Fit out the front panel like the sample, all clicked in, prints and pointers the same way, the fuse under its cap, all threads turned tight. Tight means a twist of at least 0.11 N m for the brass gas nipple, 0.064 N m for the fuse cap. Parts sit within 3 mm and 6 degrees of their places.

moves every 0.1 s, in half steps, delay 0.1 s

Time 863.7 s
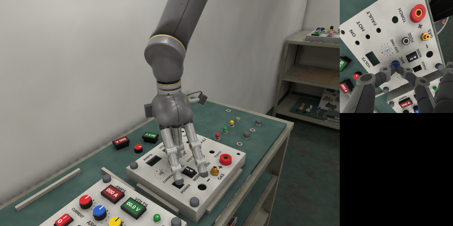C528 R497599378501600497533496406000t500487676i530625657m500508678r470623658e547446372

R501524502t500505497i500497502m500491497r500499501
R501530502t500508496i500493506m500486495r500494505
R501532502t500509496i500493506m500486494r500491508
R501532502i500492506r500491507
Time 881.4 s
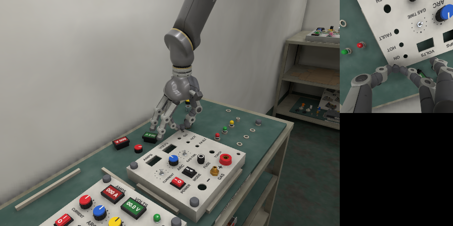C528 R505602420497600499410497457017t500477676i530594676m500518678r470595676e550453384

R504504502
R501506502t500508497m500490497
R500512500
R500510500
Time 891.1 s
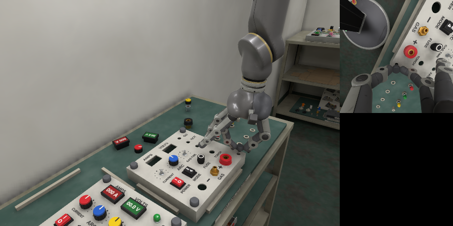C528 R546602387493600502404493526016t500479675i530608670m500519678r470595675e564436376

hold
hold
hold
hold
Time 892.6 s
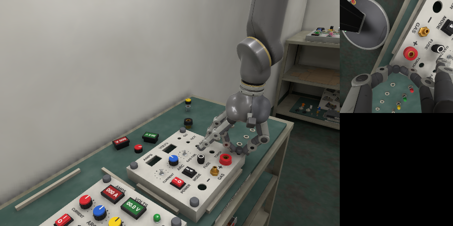C528 R545604387494600502404493526016t500479675i530608670m500519678r470595676e562438378

R500502500
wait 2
Rt500505498m500491497
Rt500502499m500497499
Rt500499500m500501500
Rt500498500m500502500
Rt500497500m500503500
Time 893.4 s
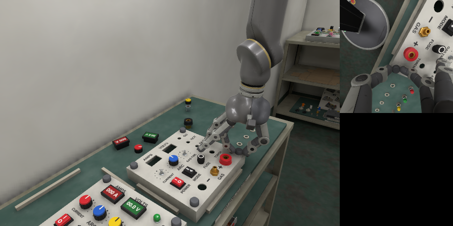C528 R545605387493600502404493526019t500477675i530608670m500520678r470595676e562438378

Rm500503500
Rt500498500i500501499m500503500r500502499
Rt500499500m500503500
R500498500
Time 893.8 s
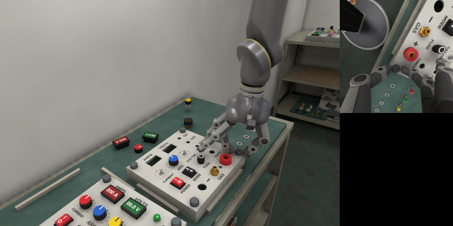C528 R545605387493600502404493526024t500475676i530608670m500522678r470596675e562438379

R498484501499500498500m500501500
R497470503498500494500t500503500i500516487m500497500r500528482
R497476500t500504500i500516487m500496500
R499490498t500504500
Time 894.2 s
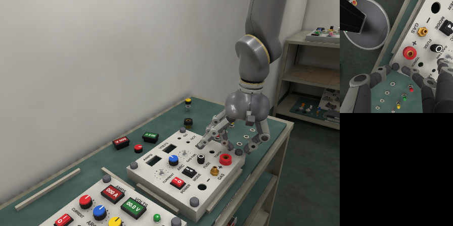C528 R545602387495600501404495526025t500475676i530612667m500523678r470604671e561436374

R501496502t500504500m500496500
Rt500504500m500496500
R500498500t500504500m500496500
R499498498t500504500m500496500
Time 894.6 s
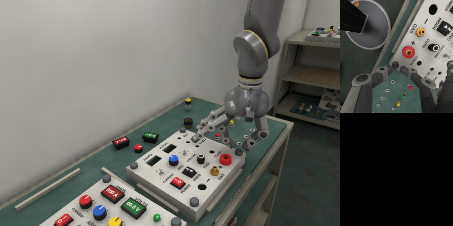C528 R545600387496600501403496526014t500480675i530624657m500518678r470624657e561434372

Rt500504500m500496500
R501502502t500504500m500496500
Rt500504500m500496500
R500504500t500504500m500496500
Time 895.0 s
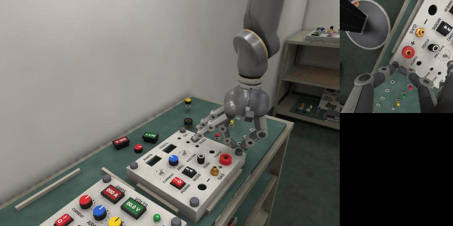C528 R545600387496600501403496526005t500485675i530624657m500513678r470624657e561434372

R500510500t500504500m500496500
R500516500t500504500m500496500
R500520500t500500501m500499500
R500522500t500503499i500498502m500495498r500498502
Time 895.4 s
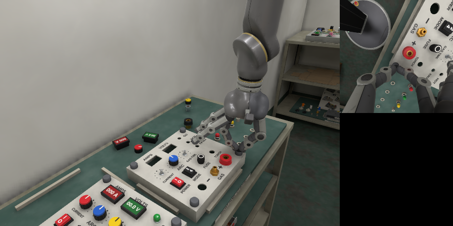C528 R545602387496600501403496526000t500488675i530624657m500510678r470624657e560436374

R497526500t500503499i500495504m500492497r500494505
R497530500i500493506m500491497r500493506
R497530500i500493506r500492506
Ri500493505r500492506
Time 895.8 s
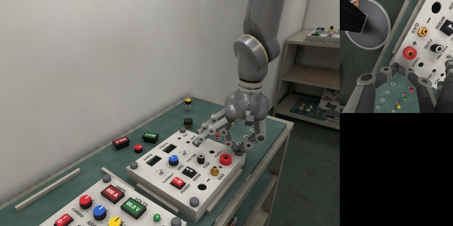C528 R545603387496600501404496526000t500489674i530620660m500512678r470620661e560436374

R497530500i500492506r500492506
Ri500493505r500494504
R497526500
R497506500
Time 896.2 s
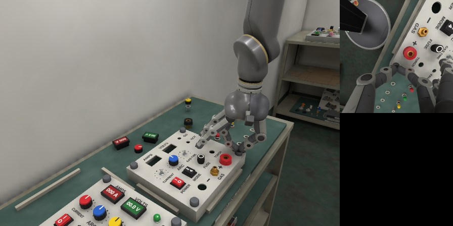C528 R545603387496600501404496526000t500489674i530610668m500512678r470610668e560437374

R496484501500498500500t500502500i500498501
R484472506500496500500t500495501i500503498m500501499r500504498
R466470510500492500500t500480501i500511492m500520501r500511492
R433484520500482500500t500471501i500514489m500530501r500514489
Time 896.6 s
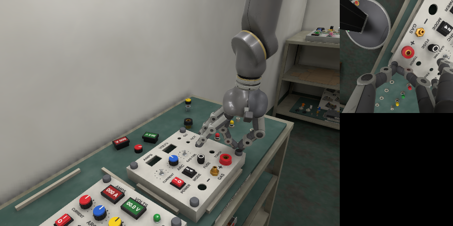C528 R544599388496600501403496524000t500488675i530609669m500509677r470610668e560434370

R404496531500474500500t500474500i500512491m500527500r500511491
R386500535500470500500m500516500
R380500538500468500500
R377500538501468502500r500501499e451538497
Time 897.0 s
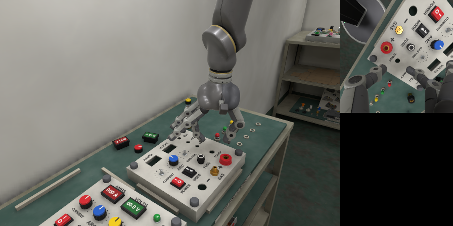C528 R521597395496600500400497504056t500459676i530625657m500539678r470624658e550439366

R376500539500468503500e454544502
R375502537500468503500
R377506538500468503500
R377512538501466502500
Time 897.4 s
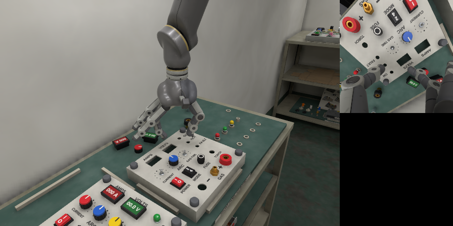C528 R497597402496600499402496482059t500458676i530625657m500540678r470624657e542447366

R376520539503466503500
R380522538501470504500
R387522537500472503500
R402522533500474503500
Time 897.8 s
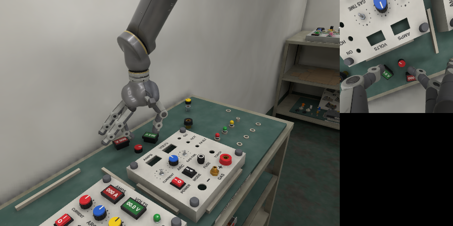C528 R467602411497600497411496455059t500458676i530625657m500540678r470624657e529470372

R420522526501478504500
R448516515501486504500
R475510508
R492504506
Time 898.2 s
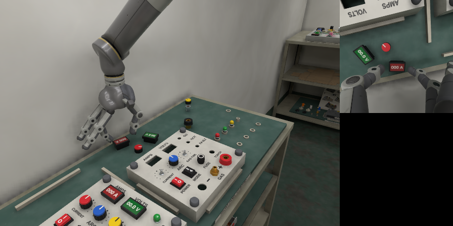C528 R452606415496600497418495443059t500458676i530625657m500540678r470624657e525483374

hold
R500498500
hold
R500500500
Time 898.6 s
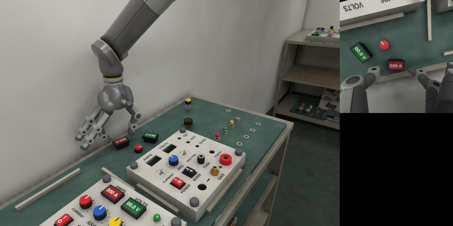C528 R451606416496600497418495443059t500458676i530625657m500540678r470624657e525483374

R500512500
R498522501t500501500m500499500
R498526501t500503500i500499501m500494499r500499501
R500522500t500501500i500500499m500498500r500501500
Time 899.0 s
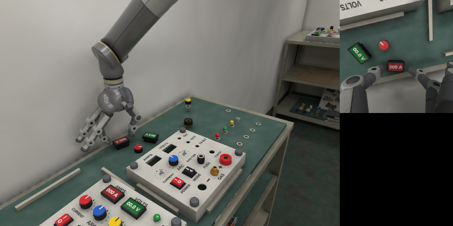C528 R451608416496600497418495443059t500458676i530625657m500540678r470624657e525485375

R502516499t500505500i500500499m500495500
R500506500500498500500t500505500i500501499m500495500
Rt500505500
Rt500501500m500499500
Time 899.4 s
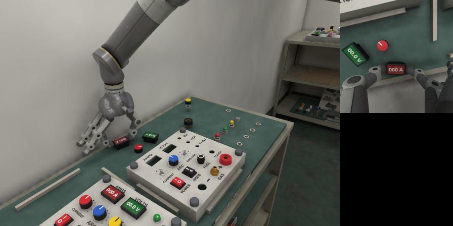C528 R451612416496600497418495443050t500462676i530625656m500535678r470624658e524488375

Rt500504499i500497502m500493498r500500499
Rt500509498i500493506m500484496r500497503
R500498500t500514497i500493506m500478494r500493506
R500490500i500492506m500480495r500492506
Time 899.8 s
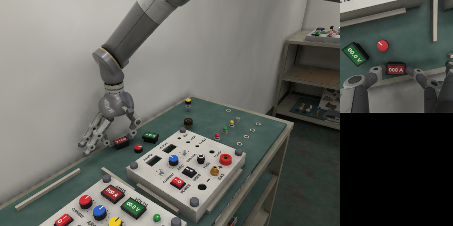C528 R451612416496600497418495443046t500462676i530620661m500532678r470619662e524488375

R500478500t500515496i500492506m500480494r500491506
R505458496500502500500i500492506r500493505
R511440491500504500500i500492505r500492505
R519438482500518500500i500492505r500492505
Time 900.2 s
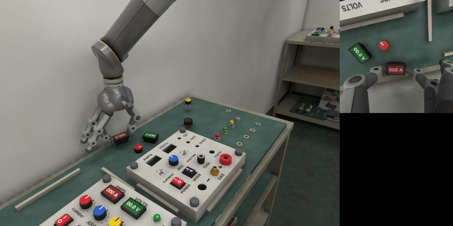C528 R452605415495600497418494444046t500463676i530611667m500533678r470610668e525484375

R528450471499538498500t500514497i500492505e507432468
R534470463496560498500i500492505r500495503e501442460
R535488460496578498500i500491504r500496502
R538498461494588500500
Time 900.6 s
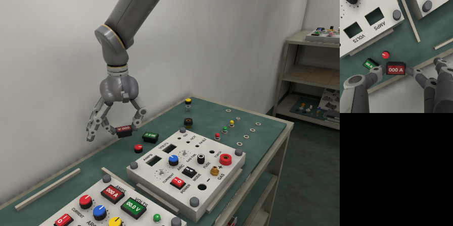C528 R459596407494600498401494484046t500463676i530600674m500533677r470602674e527466366

R539500462494590500500i500495502r500497501
R540500461494590500500r500497501
R539500459494590500500
R538500461496590501500r500496501
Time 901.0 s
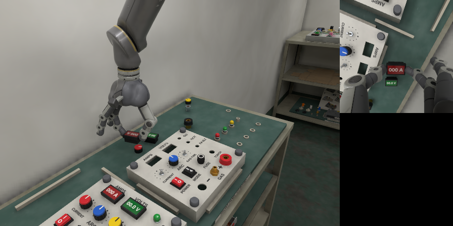C528 R467596400492600498410494544046t500463676i530595676m500533677r470598675e528460358

R538500461497590503500
R538500458497590503500
R538498458497590503500e496480427
R536502459500590503500
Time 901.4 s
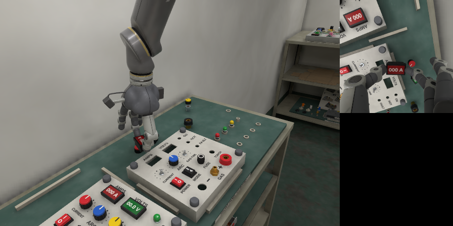C528 R476596390489599502468495595046t500463676i530595676m500533677r470594676e528452342

R533504462500590503500
R528510468500590503500
R522514476503588503500
R511516485503576503500
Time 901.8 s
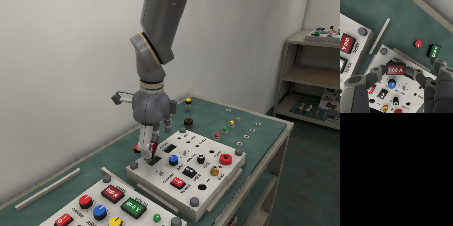C528 R482597384490599509528495596046t500463676i530595676m500533677r470594676e526452330

R503514495503560503500
R502512499503538500500
R500508500502518499500
R500502500500506500500
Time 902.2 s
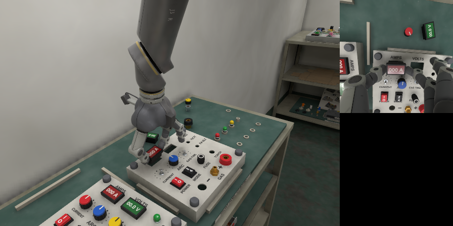C528 R483600382493599514564494577046t500463676i530595676m500533677r470594676e522458317

hold
R501500502
hold
hold
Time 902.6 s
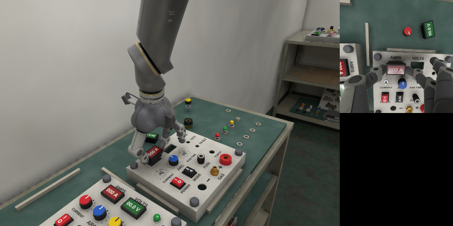C528 R483600383493599514564494576046t500463676i530595676m500533677r470594676e522458318

R500502500501502502500
R502504499501504502500
R502506499
R500506500
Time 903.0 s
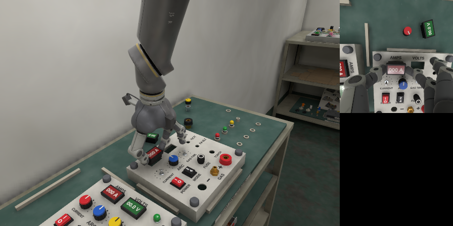C528 R483601382493599514566494575046t500463676i530595676m500533677r470594676e522459317

R501506502
R503502500
R500502500495500497500
R496502501489502491500
